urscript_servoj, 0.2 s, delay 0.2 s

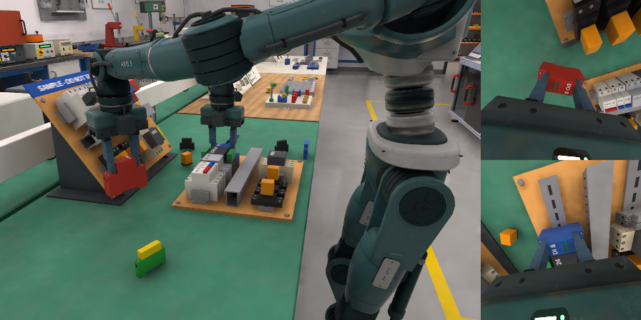R joints 66 23 -93 91 67 -78 162, 429 -57 72, 0 0 -100, -100 2 0, 44. L joints 70 28 -79 61 74 -82 -2, 578 211 121, 0 0 -100, -57 -82 0, 44. Torso joints 492. Base. Camera 171 865 420, 21 -91 -37, -98 -22 0
servoj([1.1557, 0.3931, -1.6283, 1.5892, 1.1768, -1.3661, 2.8361]) # right
rq_move(152) # right
servoj([1.2216, 0.4846, -1.3837, 1.0682, 1.2921, -1.4395, -0.0308]) # left
rq_move(152) # left
set_torso([0.492])
set_base([0.000, 0.000, 0.0000])

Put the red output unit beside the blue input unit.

servoj([1.1562, 0.3961, -1.6261, 1.5931, 1.1779, -1.3657, 2.8361]) # right
rq_move(174) # right
servoj([1.2274, 0.4885, -1.4023, 1.0790, 1.3029, -1.4305, -0.0202]) # left
rq_move(174) # left
set_torso([0.493])
